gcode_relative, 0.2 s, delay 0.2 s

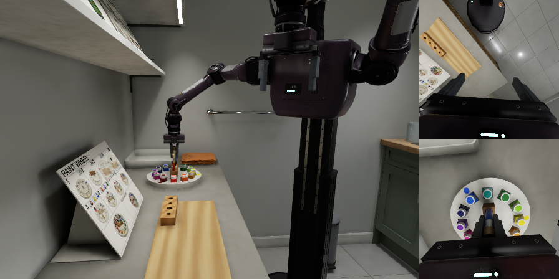R 134 -686 120, 1 0 -100, -70 71 0, 18. L 491 82 486, 0 0 -100, 0 100 0, 110. Base. Camera 1091 334 470, -77 -62 -18, -63 78 1

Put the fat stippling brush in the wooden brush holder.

T1 G91 G1 X-0.6 Y0.2 Z-5.3 A0.0 B0.0 C0.0 S0.3
